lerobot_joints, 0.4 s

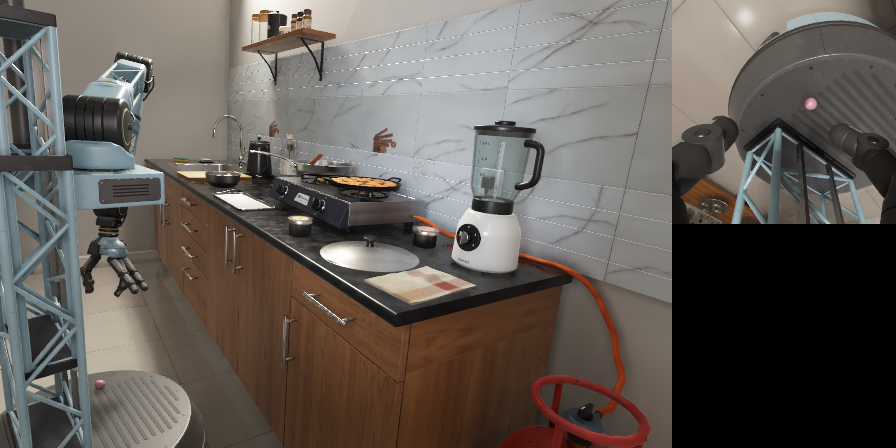R joints -60 66 10 136 20 -11 95, 129 292 576, -16 -13 -98, 65 -76 0, 75, tips 0 -50 176, 30 125 157, 0 48 178, -30 125 157. Torso joints 480. Base. Camera -248 -1168 1157, 68 69 -23, 72 -69 7
{"j1.pos": -60.0, "j2.pos": 65.6, "j3.pos": 9.7, "j4.pos": 135.9, "j5.pos": 20.0, "j6.pos": -10.8, "j7.pos": 95.1, "grip.pos": 49, "thumb_x.pos": 0.0, "thumb_y.pos": -49.9, "thumb_z.pos": 176.0, "index_x.pos": 30.3, "index_y.pos": 124.8, "index_z.pos": 157.0, "middle_x.pos": 0.0, "middle_y.pos": 48.0, "middle_z.pos": 178.1, "ring_x.pos": -30.3, "ring_y.pos": 124.9, "ring_z.pos": 156.7, "t1.pos": 479.8, "forward.pos": 0.0, "left.pos": 0.0, "turn_left.pos": 0.0}

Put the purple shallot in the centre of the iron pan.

{"j1.pos": -60.0, "j2.pos": 66.0, "j3.pos": 9.7, "j4.pos": 135.6, "j5.pos": 19.9, "j6.pos": -11.0, "j7.pos": 95.1, "grip.pos": 49, "thumb_x.pos": 0.0, "thumb_y.pos": -50.3, "thumb_z.pos": 176.0, "index_x.pos": 30.3, "index_y.pos": 124.9, "index_z.pos": 156.9, "middle_x.pos": 0.0, "middle_y.pos": 48.3, "middle_z.pos": 178.1, "ring_x.pos": -30.3, "ring_y.pos": 125.5, "ring_z.pos": 156.4, "t1.pos": 439.8, "forward.pos": 0.1, "left.pos": 0.0, "turn_left.pos": 0.0}
